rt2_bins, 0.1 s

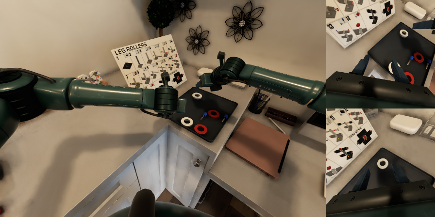R 643 -274 118, 73 2 -69, 4 -100 1, 62. L 523 -92 99, 70 -21 -69, -29 -96 0, 62. Base. Head -7 40. Camera 114 -10 440, 76 -9 -64, -12 -99 0

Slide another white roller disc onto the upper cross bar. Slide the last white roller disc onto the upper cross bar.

0 139 127 118 128 128 128 112 126 114 122 128 128 128 111 128 128 128 128 128
